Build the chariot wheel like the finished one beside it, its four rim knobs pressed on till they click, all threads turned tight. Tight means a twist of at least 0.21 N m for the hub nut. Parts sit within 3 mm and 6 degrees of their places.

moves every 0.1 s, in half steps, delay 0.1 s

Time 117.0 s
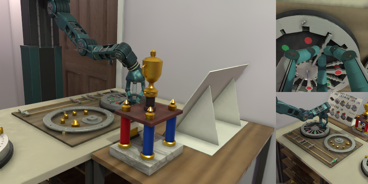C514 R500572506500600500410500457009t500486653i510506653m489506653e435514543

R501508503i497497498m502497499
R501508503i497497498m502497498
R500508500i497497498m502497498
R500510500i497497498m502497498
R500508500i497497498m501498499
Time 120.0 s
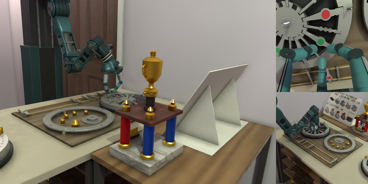C514 R466566524501600499401501486024t500480652i518510652m482510653e410541562

R392502555504528502500
R401506551502528501500
R410512546501524503500
R428526536501518503500
R449538526501514503500
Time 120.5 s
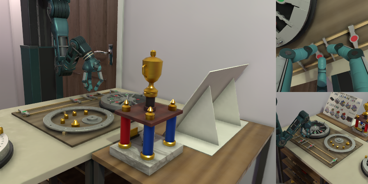C514 R440567537501600499400501509024t500480652i518510652m482510653e391549579

R472540515502508501500
R488536505
R497524501
R500510500
hold
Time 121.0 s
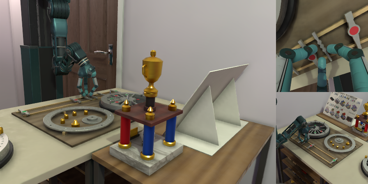C514 R435575540500600500401500514024t500480652i518510652m482510653e384550589

hold
R502506501
R502512501499500502500
R500516500
R500516500
R500514500
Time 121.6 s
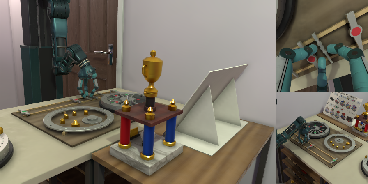C514 R435578540499600500401499514024t500480652i518510652m482510653e383550590

R500512500
hold
hold
hold
Rt500505500i496498500m505497499
hold
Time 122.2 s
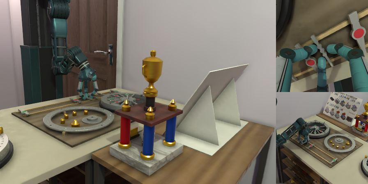C514 R435580540499600500401500514024t500480652i518510652m482510653e382550591

Rt500505500i496498500m505497500
Rt500505500i496498500m504498500
Rt500505500i496498500m504498500
Rt500505500i496498500m504497500
Rt500500499i501500500m502499500
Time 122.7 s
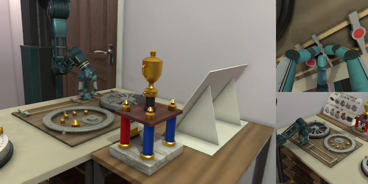C514 R435580540500600500401500514011t500487653i513508653m488507653e382550591

Rt500502498i496498498m503498498
R501488498m502499498
R503468499
R521446495500498500500t500502500
R547432488500492500500
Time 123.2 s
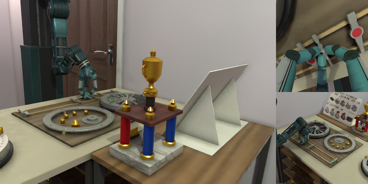C514 R435577540500600500401500514010t500488652i513508653m490506652e383550590

R575434480500488500500
R599448472502484501500
R615468468502480501500
R624482468501478498500
R624494468501478498500
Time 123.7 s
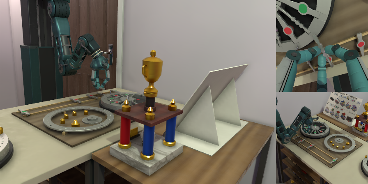C514 R455563534499600500400499502010t500488653i513508653m489506652e402546571

R626498467499478497500
R626500467499478497500
R624502466499478497500
R620504466499480497500
R612508469499480497500
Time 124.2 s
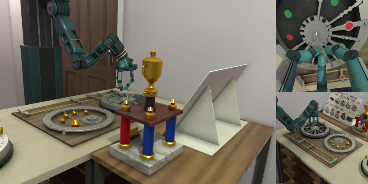C514 R485562527499600500401499484010t500488653i513508653m489506652e424533559

R597518473499484497500
R573534479499488497500
R545544487499492497500
R519544494
R504534497
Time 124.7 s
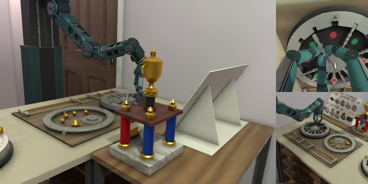C514 R510568520499600501405499470010t500488653i513508653m489506652e439517551

hold
R499506497m501500500
hold
hold
R499504502496502498500
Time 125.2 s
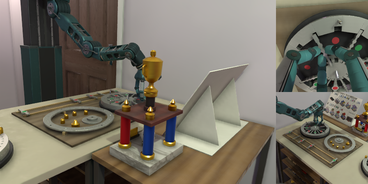C514 R511572520500600500405500469010t500488653i513508653m489506652e439517551

R499506502494502495500
R499508502
R500508500
R500510500
R500510500
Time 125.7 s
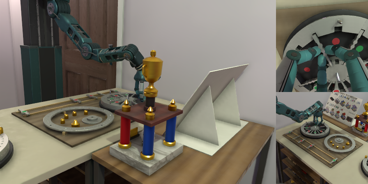C514 R511574520502600497405501470010t500488653i513508653m489506653e438520553

R500506500m502500499
hold
hold
hold
Rt500501500i498499499m501500500
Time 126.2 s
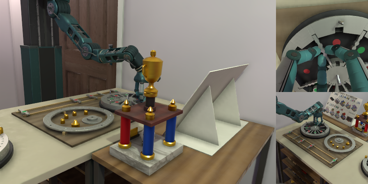C514 R511575520502600497405501470010t500488653i513508653m489506652e438520553

Rt500501500i499500500m500500501
R500500500t500499500i501501500m499501500
Rt500498500i502501500m498501500
Rt500497500i502501500
Rt500497500i502501500m497502500
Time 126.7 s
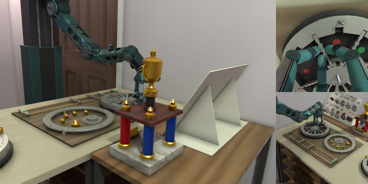C514 R511575520502600497405501470012t500487653i514508653m488507653e438520553

Rt500493500i504502500m495503500
Ri502501500
hold
hold
R500488500
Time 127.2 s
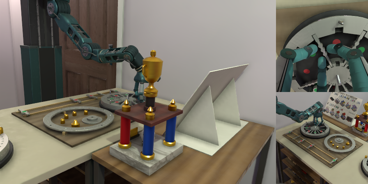C514 R511575520502600497405501470024t500480653i518510653m483510653e438520553

R499470502
R487452509500504500500
R464442527500508500500
R437450545500514500500
R416468561501518503500
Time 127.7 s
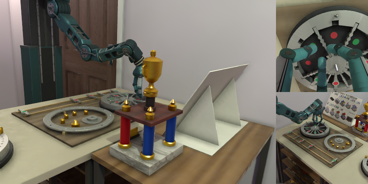C514 R508567522503600497404502473024t500479653i518510653m483510653e435523555

R402488570503520504500
R399496572504522502500
R401500573504522502500
R401502573503522504500
R401504573503522504500
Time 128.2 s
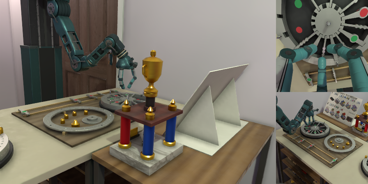C514 R484562539502600498400502490024t500479653i518510653m483510653e418540568

R399504572503522504500
R405512569503520504500
R413526561503518504500
R433540549502514501500
R452550534502510501500
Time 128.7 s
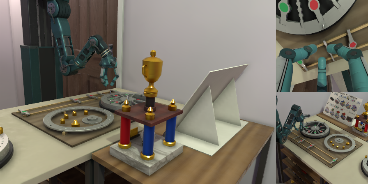C514 R459564557501600499400501509024t500479653i518510653m483510653e396549583

R472550520501506503500
R488544510
R499530502
R500514500
hold
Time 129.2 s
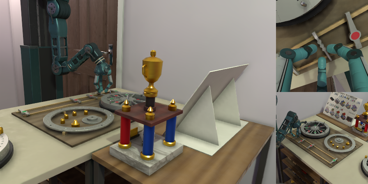C514 R452576562499600500401499514024t500479653i518510653m483510653e383550590

hold
hold
R503504499501500498500
R503510499
R500516500
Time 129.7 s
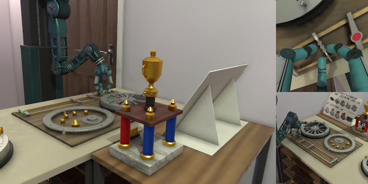C514 R452576562500600500401500514024t500479653i518510653m483510653e383550590

R500518500500502500500
R500514500
R499510502
R500506500
hold
